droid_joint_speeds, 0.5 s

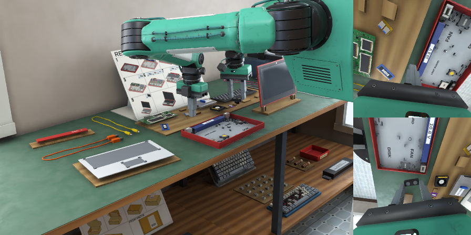R joints 98 22 -118 108 -91 70 -24, 497 -74 101, -1 -11 -99, 95 32 -5, 39. L joints 85 30 -108 99 82 -71 -9, 560 109 61, 0 0 -100, -99 -17 0, 0. Torso joints 671. Base. Camera -519 1151 582, 70 -63 -34, -67 -74 -3

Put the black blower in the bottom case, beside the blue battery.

[-0.13, -0.41, 0.05, 0.07, -0.18, -0.13, -0.90, 0.70, 0.00, 0.00, 0.00, 0.00, 0.00, 0.00, 0.00, 1.00, 0.002, 0.000, 0.000, 0.000]
